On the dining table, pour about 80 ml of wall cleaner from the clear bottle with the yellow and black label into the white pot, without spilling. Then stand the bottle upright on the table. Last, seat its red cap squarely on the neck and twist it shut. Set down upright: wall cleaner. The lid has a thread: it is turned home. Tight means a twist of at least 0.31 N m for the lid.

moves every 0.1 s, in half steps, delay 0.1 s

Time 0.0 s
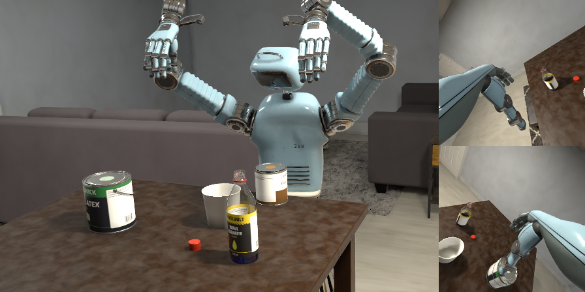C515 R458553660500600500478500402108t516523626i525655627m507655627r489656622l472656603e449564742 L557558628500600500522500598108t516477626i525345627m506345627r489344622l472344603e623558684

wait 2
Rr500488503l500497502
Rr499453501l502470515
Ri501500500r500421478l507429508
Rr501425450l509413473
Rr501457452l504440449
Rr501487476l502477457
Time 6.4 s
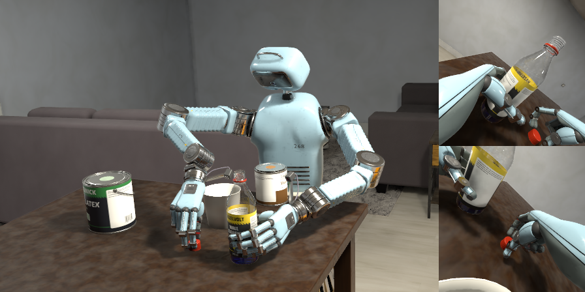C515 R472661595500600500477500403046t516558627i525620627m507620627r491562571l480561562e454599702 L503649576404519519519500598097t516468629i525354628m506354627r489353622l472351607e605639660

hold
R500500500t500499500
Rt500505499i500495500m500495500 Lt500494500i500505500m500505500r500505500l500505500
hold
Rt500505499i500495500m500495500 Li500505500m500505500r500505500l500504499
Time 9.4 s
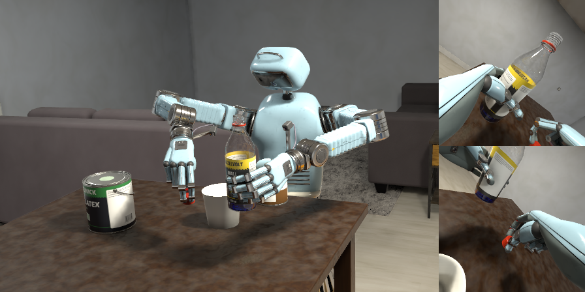C515 R470629603500600500502500400025t516571626i526612627m506613628r491565558l478562551e448587713 L503610577404519518519500598070t516459628i524374627m506371627r489369623l472368607e608602658

R488426537500466500500 L521394514498502498500e513452513
R490426537502466500500 L526396516496502496500
R488426537502466500500 L533400525493502495500
R488430537502466500500 L541410534489504489500
R491436535502470500500 L546428542484504481500
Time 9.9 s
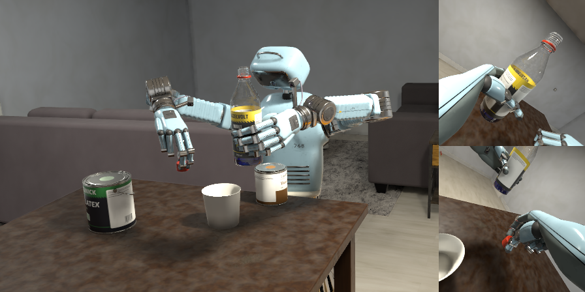C515 R467608613500600500534500406025t516571626i526612627m506613628r491565558l478562551e446585718 L510583581404522520521501598070t516459628i524374627m506371627r489369623l472368607e613589662

R493446529500474500500 L547462548480504476500
R494458523500480500500 L543496550475504474500
R497474514502488500500 L536520545475504472500e551480529
R499486508502494500500 L530542537477504472500e543486526
R498494504 L521558534477504472500e537488525
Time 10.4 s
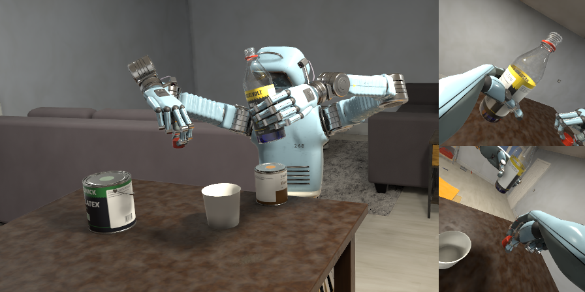C515 R465595620500600500554500416025t516571626i526612627m506613628r491565558l478562551e449583715 L522577592412545516525515596070t516459628i524375627m506371627r489369623l472368607e627580670

L515572531477504472500e526486522
L509582529477504472500e519494514
L503592528477502470500e520524498
L501596526477502470500e521548486
L500588524477502474500e515548485
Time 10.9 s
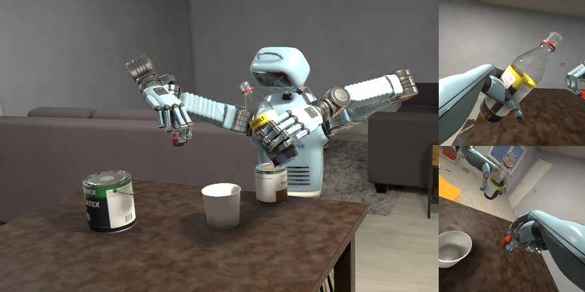C515 R465595621500600500555500416025t516571626i526612627m506613628r491565558l478562551e450583715 L526599599428569505533528590070t516459628i524375627m506371627r489369623l472368607e634580674

L498570522480502478500
L498550518484502483500
L497532512491502489500
L499516508495500492500
L501504506
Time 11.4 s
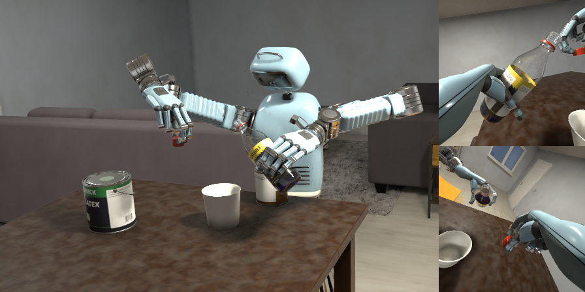C515 R465595620500600500555500416025t516571626i526612627m506613628r491565558l478562551e450583715 L527617603441580494540536585070t516459628i524375627m506371627r489369623l472368607e637590670

hold
hold
L502502500498500496500t499486501m500507500r500504500l502502500
L500510502493500493500
L498524504489500489500
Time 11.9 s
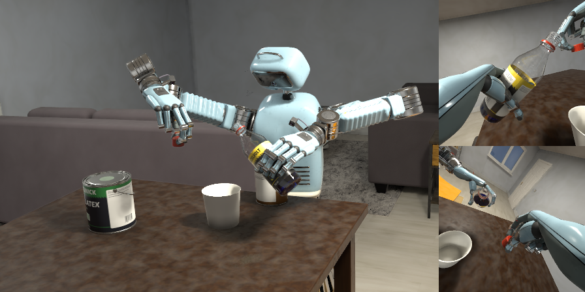C515 R465595620500600500555500416025t516571626i526612627m506613628r491565558l478562551e450583715 L527619604443582492540536584070t516459628i524375627m506371627r489369623l472368607e637591670

L496536504484500483500
L495548507480500478500
L493554509477500474500e485518485
L491556509477500472500e481516486
L489548511477500474500e476518484
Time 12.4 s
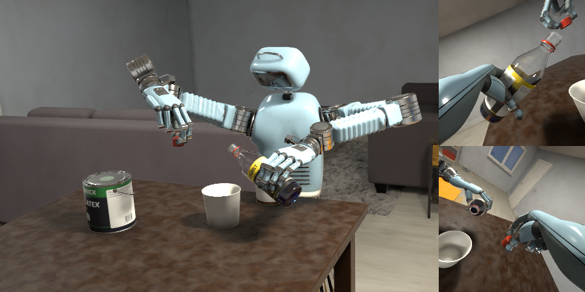C515 R465595620500600500555500416025t516571626i526612627m506613628r491565558l478562551e450583715 L526631604457588479547542578069t516459628i524375627m506371628r488369623l473368606e635596667

L493528509480500476500e477506488
L497506506482500480500e485490495
L500490504484500481500
L502482502487500485500
L502484502491500489500l500502501
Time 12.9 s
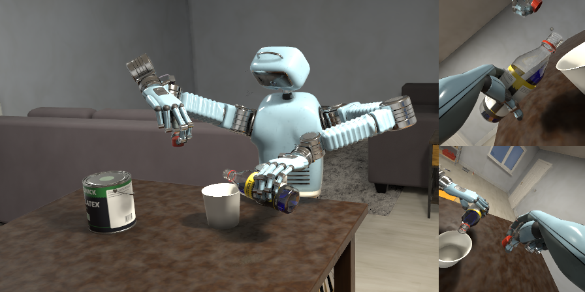C515 R465595620500600500555500416025t516571626i526612627m506613628r491565558l478562551e449582715 L525637605476589462556545570069t516459628i524375627m506371628r488369623l473368606e630597665

L500488502493500493500t500484501l499501500
L500492502
hold
hold
hold
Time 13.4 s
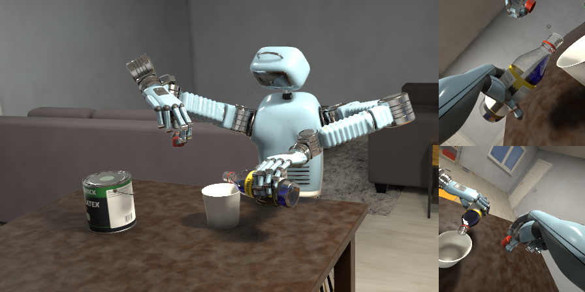C515 R465595620500600500555500416025t516571626i526612627m506613628r491565558l478562551e449583715 L526635605482588457558545567068t516457629i524375627m506371628r488369623l473368606e629595665

hold
hold
L502494502
hold
hold
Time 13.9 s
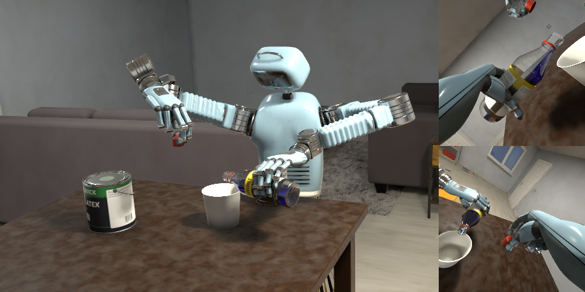C515 R465595620500600500555500416025t516571626i526612627m506613628r491565558l478562551e449583715 L526635604482588457558545568068t516457629i524375627m506371628r488369623l473368606e629595665

hold
hold
hold
hold
hold
